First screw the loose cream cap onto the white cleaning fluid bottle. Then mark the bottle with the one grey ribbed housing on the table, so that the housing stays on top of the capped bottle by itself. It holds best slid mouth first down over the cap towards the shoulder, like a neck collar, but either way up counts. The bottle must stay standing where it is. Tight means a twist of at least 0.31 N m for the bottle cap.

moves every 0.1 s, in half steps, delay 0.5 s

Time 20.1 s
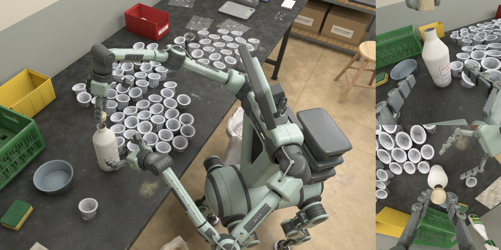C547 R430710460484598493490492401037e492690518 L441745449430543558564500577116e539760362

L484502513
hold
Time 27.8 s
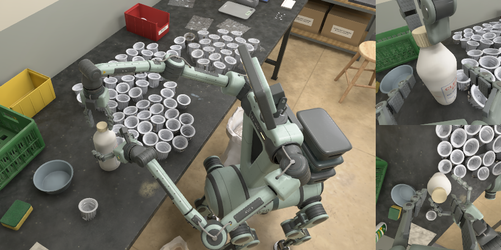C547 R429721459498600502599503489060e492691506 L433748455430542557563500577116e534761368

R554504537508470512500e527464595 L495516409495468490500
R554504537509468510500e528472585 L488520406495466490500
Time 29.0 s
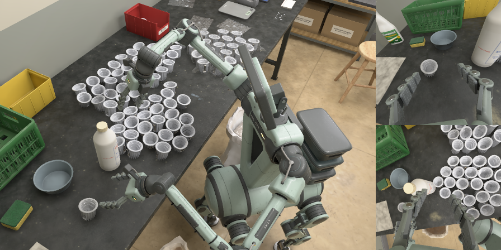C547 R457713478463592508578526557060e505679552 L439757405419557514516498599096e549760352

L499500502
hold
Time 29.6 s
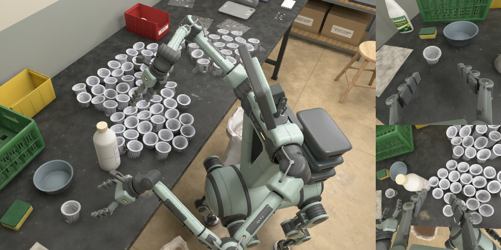C547 R463713482458590507569527567060e508680558 L431763402421561502502500600096e543760357

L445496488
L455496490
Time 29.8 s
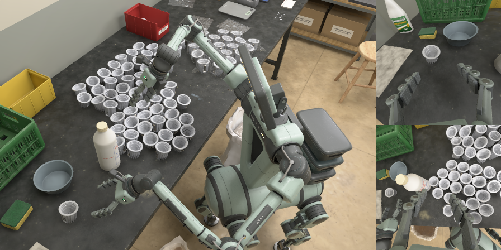C547 R463713482458590507569527567060e508680558 L431763403421561502502500600096e543760357

L470498493
L487498495
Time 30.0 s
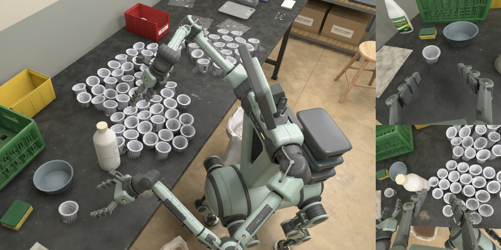C547 R464713482457590507569527568060e508680557 L429763402421561502502500600096e542759358

L496500499
hold
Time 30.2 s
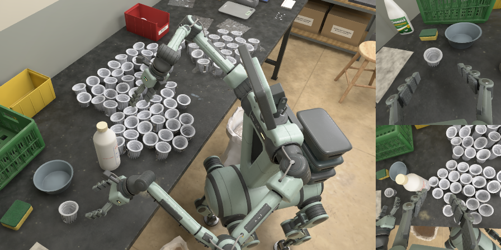C547 R464713482458590507569527568060e508680557 L423763401421561502502500600096e539758361

hold
L487506500
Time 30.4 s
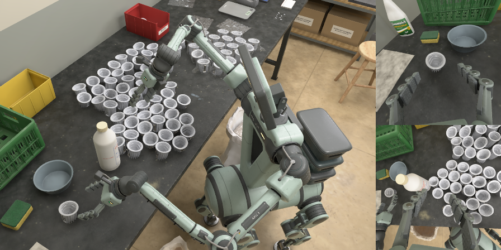C547 R464713482458590507569527568060e508680557 L418762399421561502502500600096e537757363

L475514499
L464520499
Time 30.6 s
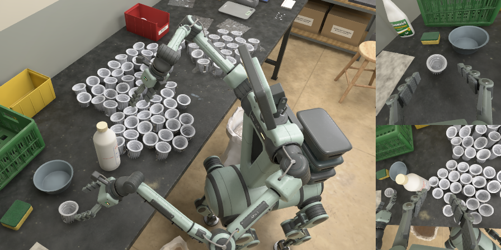C547 R464713482458590507569527568060e508680557 L417762399421561502502500600096e536757363

L460522498
L462522499
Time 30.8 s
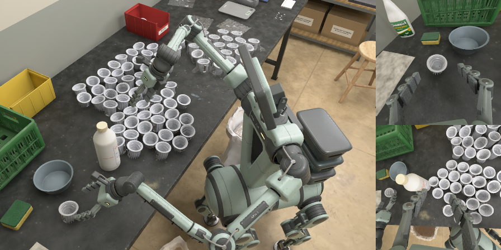C547 R464713482458590507569527568060e508680557 L417762399421561502502500600096e537757363

L468520499499498502484
L475518499
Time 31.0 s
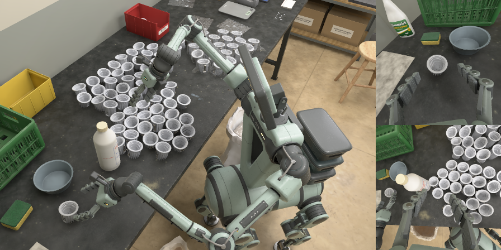C547 R464713482458590507569527568060e508680557 L415764399421561502502500600096e535757364

L480516501500500500500
hold
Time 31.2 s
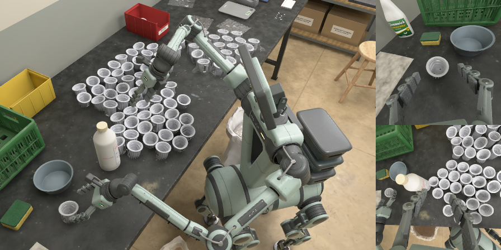C547 R464713482458590507569527568060e508680557 L410766399421561502502500600096e533756367

hold
L500500500
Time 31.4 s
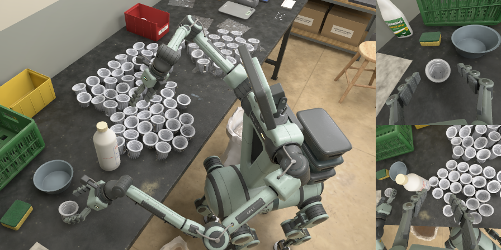C547 R464713482458590507569527568060e508680557 L406769399421561501502500600096e531756369

L500500500500500500481
L500500500
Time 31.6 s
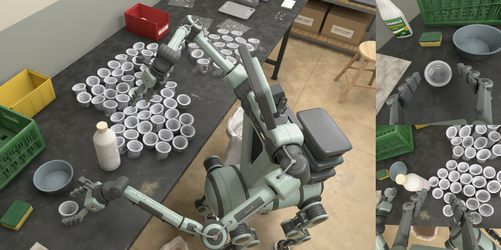C547 R464713482458590507569527568060e508680557 L404770399421561501502500600087e530756371

hold
hold
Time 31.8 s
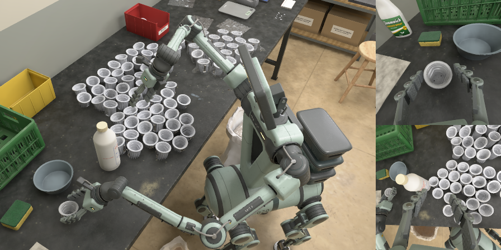C547 R464713482458590507569527568060e508680557 L404771399421561501502500600080e530756371

hold
L500500500500500500495
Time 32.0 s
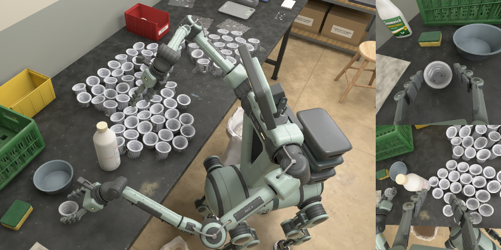C547 R464713482458590507569527568060e508680557 L404771399421561501502500600075e530756371

hold
hold
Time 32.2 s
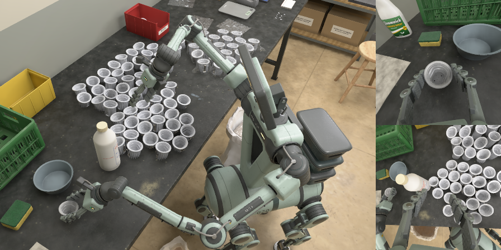C547 R464713482458590507569527568060e508680557 L404771399421561501502500600065e530756371

L500480500500502500500
L500456500500504500500
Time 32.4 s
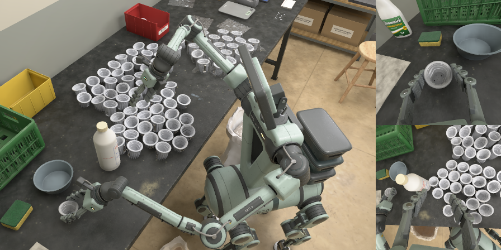C547 R464713482458590507569527568060e508680557 L404771399421561501502500600065e530756371

L500428504500508500500
L505410510500510500500
L512402526500512500500
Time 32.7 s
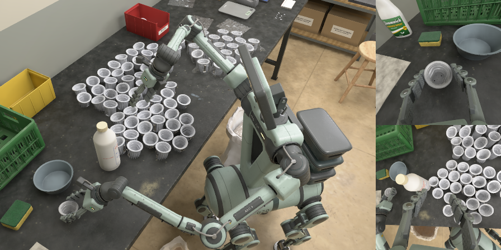C547 R464713482458590507569527568060e508680557 L404771399421561501502500600065e530756371

L518406543500512500500
L522412555500512500500
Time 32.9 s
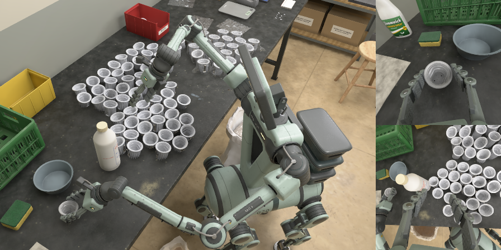C547 R463713482458590507569527568060e508680557 L404768399421561502503500600065e529754371

L526416563500512500500
L529420566500512500500
